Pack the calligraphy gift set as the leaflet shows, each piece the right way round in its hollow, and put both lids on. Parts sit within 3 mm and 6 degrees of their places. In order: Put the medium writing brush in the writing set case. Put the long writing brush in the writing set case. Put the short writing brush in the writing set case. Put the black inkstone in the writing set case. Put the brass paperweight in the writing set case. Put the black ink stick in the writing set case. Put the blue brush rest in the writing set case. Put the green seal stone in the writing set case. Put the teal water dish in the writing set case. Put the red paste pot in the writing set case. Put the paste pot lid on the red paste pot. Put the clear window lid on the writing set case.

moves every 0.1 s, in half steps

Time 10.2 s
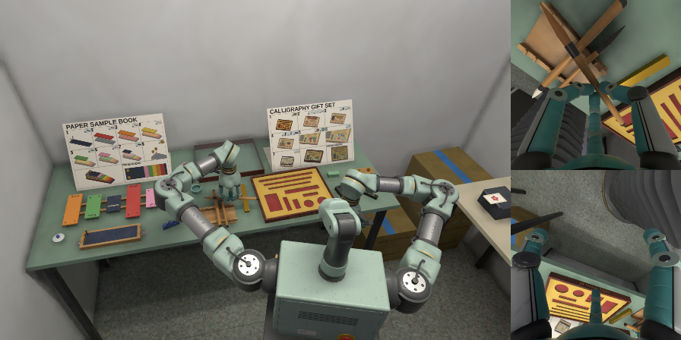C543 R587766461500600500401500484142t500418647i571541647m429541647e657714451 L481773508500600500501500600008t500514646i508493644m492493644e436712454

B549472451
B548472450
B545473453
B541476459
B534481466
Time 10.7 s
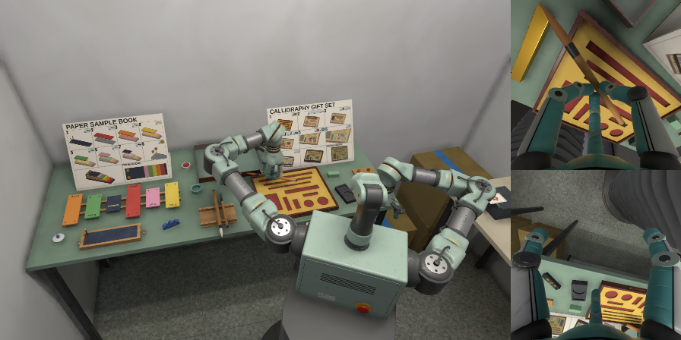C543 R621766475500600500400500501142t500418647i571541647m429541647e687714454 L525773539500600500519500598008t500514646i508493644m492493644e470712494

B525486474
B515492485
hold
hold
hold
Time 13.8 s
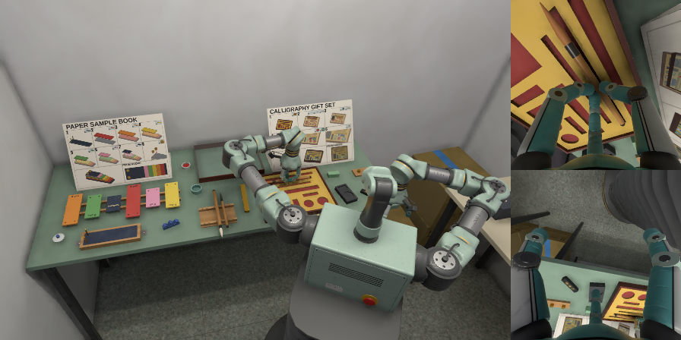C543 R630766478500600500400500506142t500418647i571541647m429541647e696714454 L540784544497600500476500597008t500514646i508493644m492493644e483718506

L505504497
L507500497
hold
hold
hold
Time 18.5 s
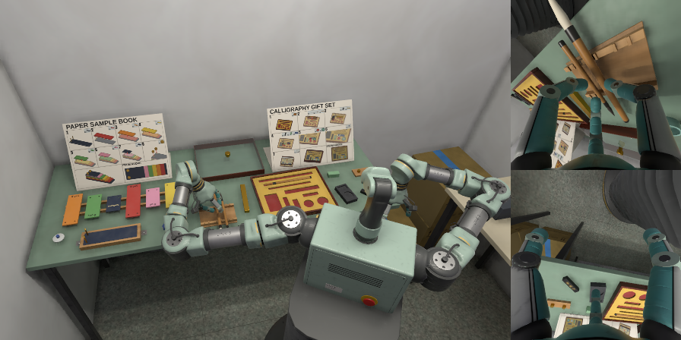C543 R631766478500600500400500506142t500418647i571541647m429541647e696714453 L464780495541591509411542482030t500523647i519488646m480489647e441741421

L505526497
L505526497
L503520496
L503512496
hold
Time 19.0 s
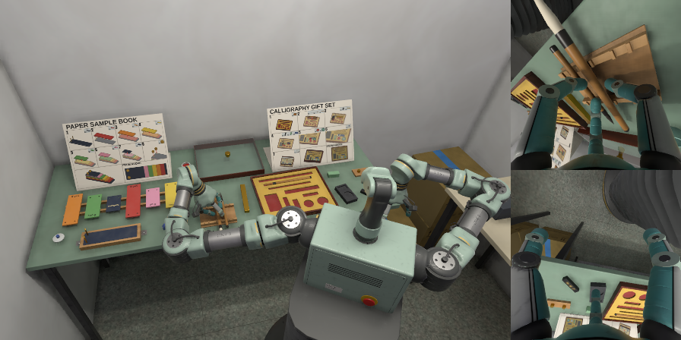C543 R631766478500600500400500506142t500418647i571541647m429541647e696714453 L464785495541591509411542482032t500524647i520488646m479488647e442743420

hold
hold
Lt500496500i497502500m504502500
Lt500491500i493504500m507504500
L500496498t500496498i496503498m505503498
Lt500498500i498501500m502501500
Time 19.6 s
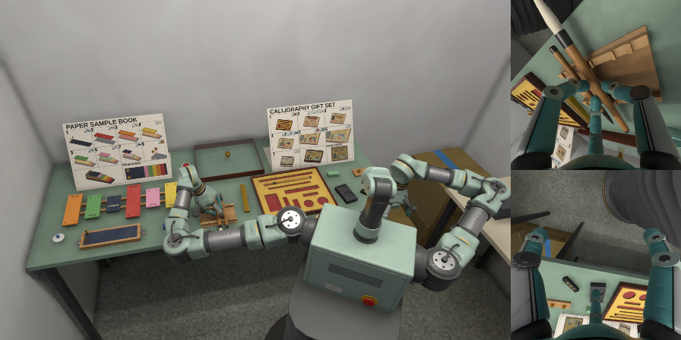C543 R631766478500600500400500506142t500418647i571541647m429541647e696714453 L464785495541591509411542482021t500519646i515491646m485491646e442743420

Li497502500m504503500
Lt500501501m503502501
Li497502500m504503500
Lt500497499i499501499m502502499
Lt500493497i495503497m506504496
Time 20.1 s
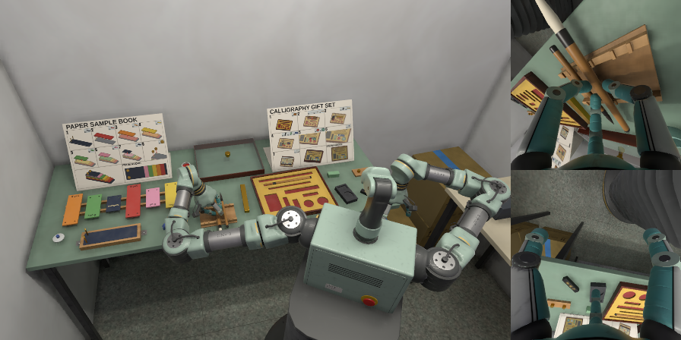C543 R631766478500600500400500506142t500418647i571541647m429541647e696714453 L464785495541591509411542482018t500520647i513492646m487492647e442743420

Lt500492497i493504496m507505495
L500494498i494504497m506504496
L502470498500508500500t500492497i497504498m503504498
R500498498 L510444504500516502500t500493497i498504498m503504498e493472527
L529434519501528508500
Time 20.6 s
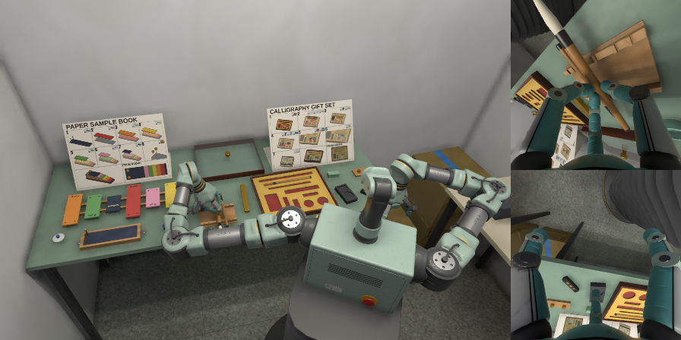C543 R631766478500600500400500506142t500418647i571541647m429541647e696714453 L465780495541591507410542486010t500517646i508493644m493493644e441741422

L553442536500536514500
L571458549501542518500
L581472557501544518500
L585484559503544519500
L587490558503544519500
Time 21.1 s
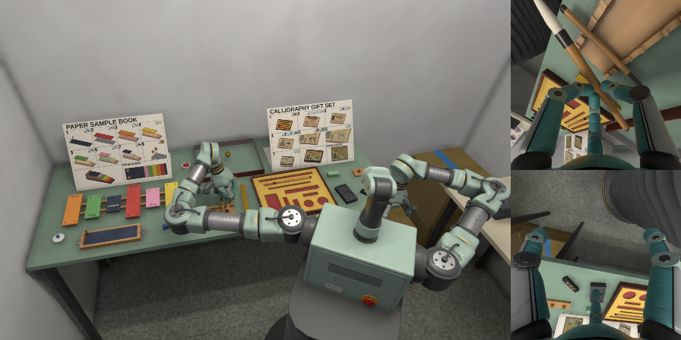C543 R631766479500600500400500506142t500418647i571541647m429541647e696714453 L479773506529596496406530515010t500517646i508493644m493493644e441732441

L587494558505544519500
L587496558507544517500
L587496560507544517500
R501498496 L587496558509544518500
L587496558509544516500
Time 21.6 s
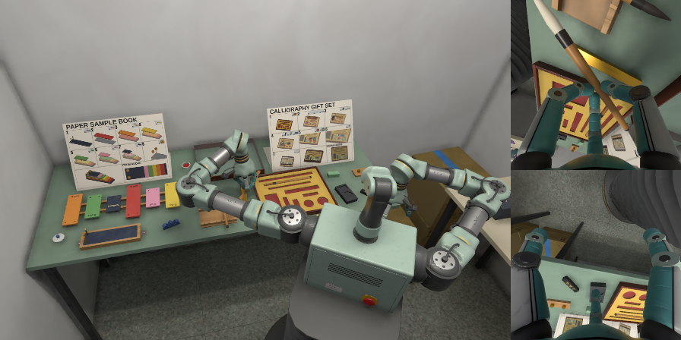C543 R631766478500600500400500506142t500418647i571541647m429541647e696714453 L497773519514599493412516546010t500517646i508493644m493493644e447725464

L587496558511544516500
L587496558512544514500e562472598
L587496558512544514500e567470595
L587496558512544512500e572468590
L589496558510546510500
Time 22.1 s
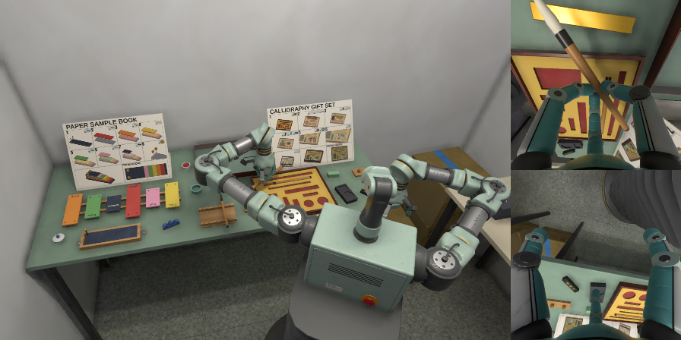C543 R631766478500600500400500506142t500418647i571541647m429541647e696714453 L515773533502600498431503572010t500517646i508493644m493493644e459719485

L589498560507546505500
L591498562504548503500
L589504562502548500500
L585512558502546500500
L573526549502542498500
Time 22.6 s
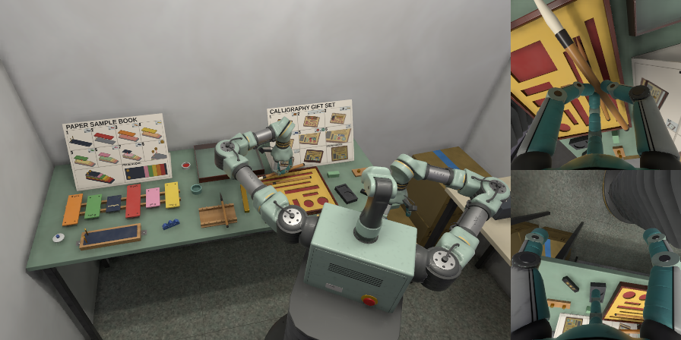C543 R631766478500600500400500506142t500418647i571541647m429541647e696714453 L531774545500600500457500590009t500517646i508493644m493493644e476715501

L557538536502538498500
L535546522502530498500
L517542509502520500500
L504528501
L500512498500504500500
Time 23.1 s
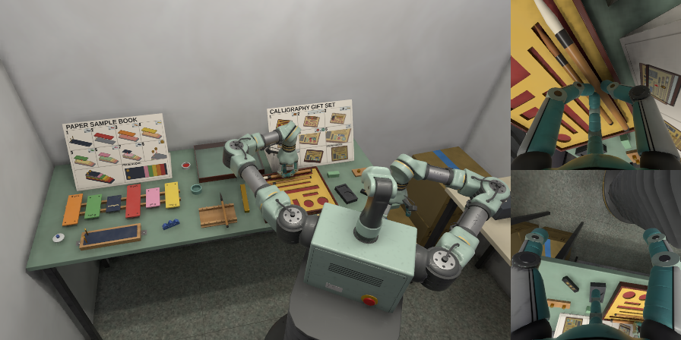C543 R631766478500600500400500506142t500418647i571541647m429541647e696714453 L538783551500600500476500597009t500517646i508493644m493493644e483718506

hold
hold
hold
L503496496502500502500
L505496497499500504500
L503498496499502506500
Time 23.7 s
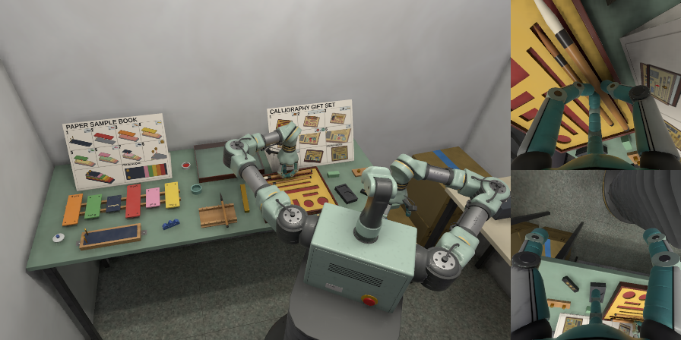C543 R631766478500600500400500506142t500418647i571541647m429541647e696714453 L539783551499600500476500597009t500517646i508493644m493493644e484718507

hold
L500504498
L501508496500500502500
L503508496
L506502499
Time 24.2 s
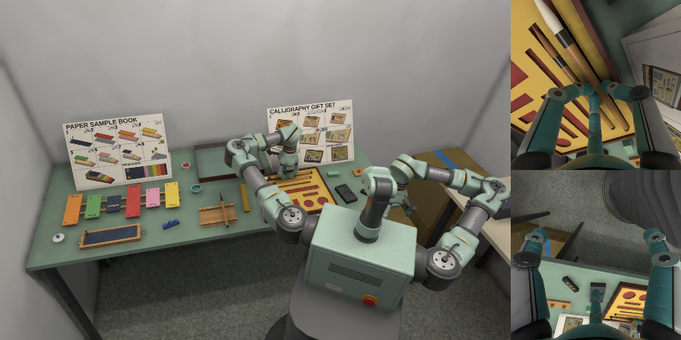C543 R631766478500600500400500506142t500418647i571541647m429541647e696714453 L539785551497600499477500597009t500517646i508493644m493493644e485718507

L506498499
hold
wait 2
Lt500495498i499503499m501503499
Lt500499499i504500501m496500501
Lt500503500i509497502m491497502
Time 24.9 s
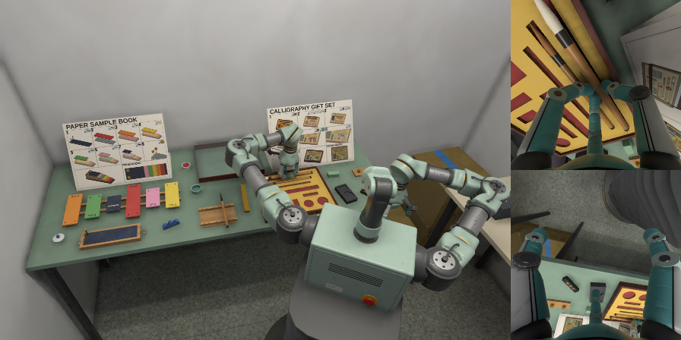C543 R631766478500600500400500506142t500418647i571541647m429541647e696714453 L539785551497600499477500597010t500517646i509493644m492493644e486718508

Lt500504501i510496503m489496503
Lt500504501
Lm496498501
L501482496500504500500
L499458496500512500500
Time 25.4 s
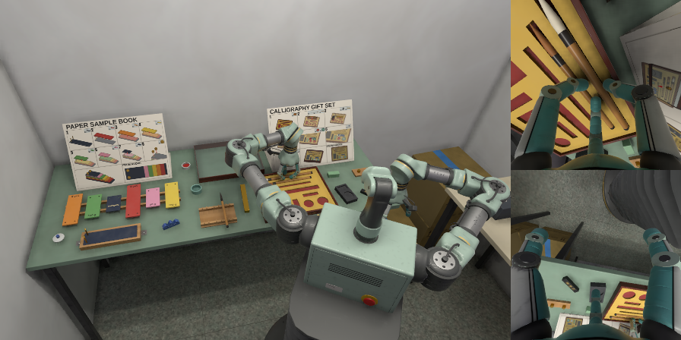C543 R631766478500600500400500506142t500418647i571541647m429541647e696714453 L539785551497600499477500597027t500521647i518489647m482489647e486718508

L488438488500522500500
L468432472500534500500
L447444456500542500500
L432460446498546500500
R498496498 L425476440498546498500
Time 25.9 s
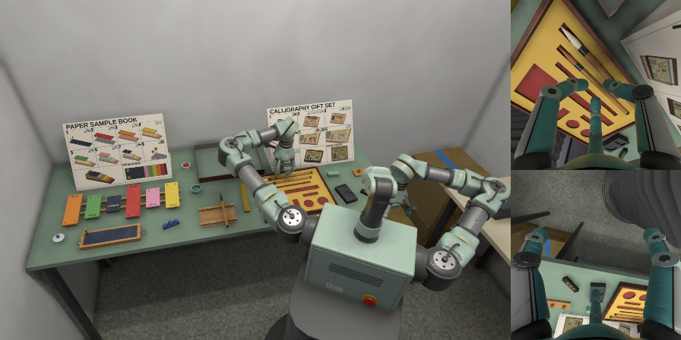C543 R631766478500600500400500506142t500418647i571541647m429541647e696714453 L532773545497600500501500600027t500521647i518489647m482489647e478713502

L421488440498546498500
L422494438498546498500
L422496438500546498500
L422498438500548498500
L422498438500548498500
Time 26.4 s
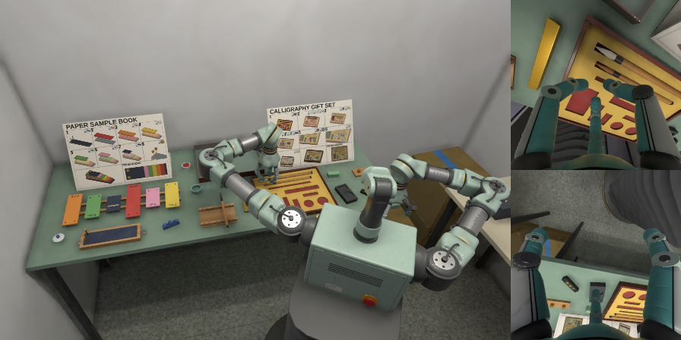C543 R631766478500600500400500506142t500418647i571541647m429541647e696714454 L515772532499600501534500594027t500521647i518489647m482489647e461715487

L422498438498546498500
L422496438498546498500
L422496438500546500500
L422498438500548500500
L422498438500548500500
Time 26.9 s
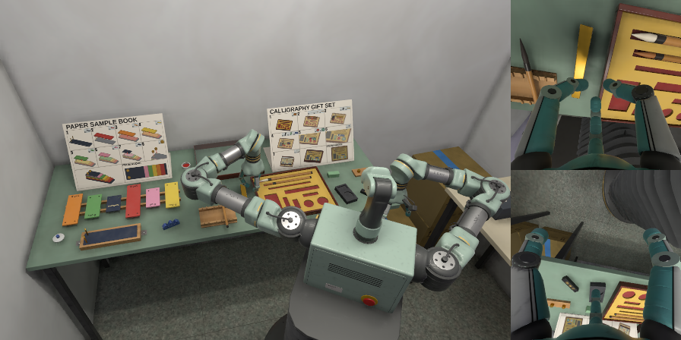C543 R631766478500600500400500506142t500418647i571541647m429541647e696714453 L499772520500600501564499577027t500521647i518489647m482489647e449723470

L422498438500548500500
L422496438500548500500
L422496438500548502500e475540421
L422498438500546502500
L421500440500546502500
